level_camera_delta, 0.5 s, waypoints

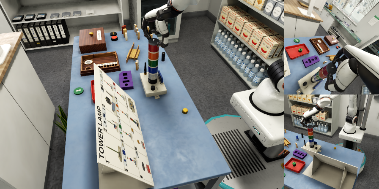R 48 451 770, -2 100 2, -62 -3 78, 27, tips 23 33 156, 23 100 157, 9 63 91, -14 61 81, -31 59 73. Base. Camera 710, -1 71 70, 100 2 0

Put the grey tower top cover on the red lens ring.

R500499499500500500504t498497506i499503507m500500499r500500500l501500500 B500500500
